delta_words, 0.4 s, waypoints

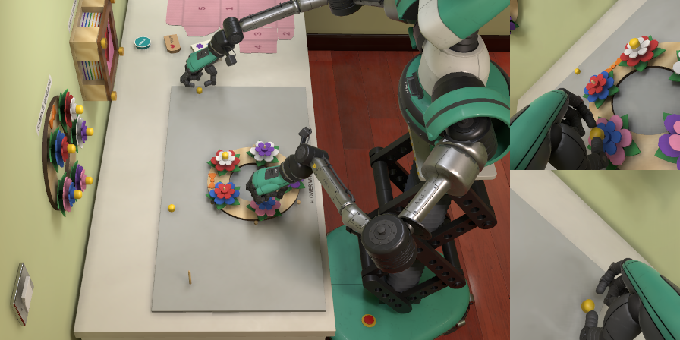R -135 1460 1541, -1 100 -2, -99 -1 -14, 15, tips 17 26 106, 17 68 108, 6 43 74, -10 40 66, -22 39 60. L 62 1420 1087, 0 100 0, 99 0 -10, 6, tips 18 -31 106, 18 -60 108, 6 -43 69, -10 -40 62, -22 -40 56. Base. Camera 1491, 2 77 64, 100 -2 0

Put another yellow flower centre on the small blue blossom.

R right 0 open 1t500500500i500500500m500500500r500500500l501500499 L down 9 cw 1 close 3t500499499i500503499m500500501r500500500l500500500 B500500500
